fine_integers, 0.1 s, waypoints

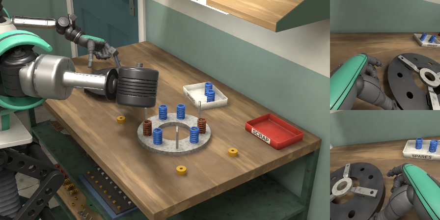R 470 -2 55, 7 73 -68, 99 -11 -1, 71, tips 15 -12 123, 15 105 124, 6 43 74, -9 40 66, -21 40 59. L 500 265 53, -7 -74 -67, -100 9 0, 72, tips 15 13 123, 15 -106 124, 6 -44 74, -10 -40 66, -21 -39 60. Base. Camera -244 -1310 796, 48 73 -48, 84 -55 0
47012,-206,5495,-18369,-16420,-7916,7096,1524,-1175,12290,1525,10505,12384,617,4338,7384,-946,3998,6594,-2095,3957,5908,50031,26504,5279,16365,-17969,7252,7219,1541,1254,12264,1501,-10565,12368,598,-4365,7432,-981,-4002,6612,-2144,-3920,5952,0,0,0

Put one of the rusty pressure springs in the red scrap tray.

46026,-1928,11640,-20767,-17718,-5731,4071,1535,975,12464,1528,8314,12567,619,4350,7349,-950,3989,6592,-2156,3965,5817,49159,26920,10672,19856,-20622,3550,4734,1545,-358,12397,1508,-8646,12530,594,-4375,7360,-986,-4053,6590,-2094,-3918,5906,46,70,0
